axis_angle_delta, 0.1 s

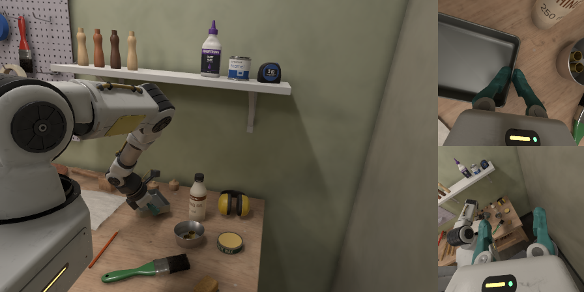R 360 -56 648, 29 89 -34, 93 -34 -12, 72. L 69 660 45, 44 36 -82, 64 -77 0, 2. Camera 338 -107 552, -8 95 -31, 99 11 8

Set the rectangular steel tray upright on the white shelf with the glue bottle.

right position: 0.0 -0.1 0.0; rotation: 0.95 -0.29 -0.05 0.1
left position: -0.2 -0.3 5.1; rotation: -0.06 0.03 1.00 1.0; gripper: 0.0
